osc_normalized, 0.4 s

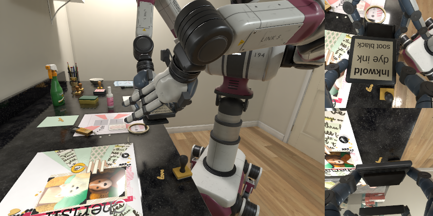R 518 -176 127, 35 40 -85, -76 65 0, 70, tips 0 -37 146, 23 104 128, 0 51 147, -23 104 127. L 568 -98 177, -38 -49 -78, -79 62 -1, 70, tips 0 34 147, 23 -100 132, 0 -54 147, -23 -100 132. Camera 926 113 341, -80 -48 -36, -53 85 4

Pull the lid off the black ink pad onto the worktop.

[0.137, -0.300, -0.036, -0.004, 0.030, -0.360, 0.12, 0.000, 0.000, 0.000, 0.000, 0.000, 0.000, 0.000, 0.000, 0.000, 0.000, 0.000, 0.000, -0.137, -0.047, -0.063, 0.051, -0.007, 0.238, 0.12, 0.000, 0.000, 0.000, 0.000, 0.000, 0.000, 0.000, 0.000, 0.000, 0.000, 0.000, 0.000]
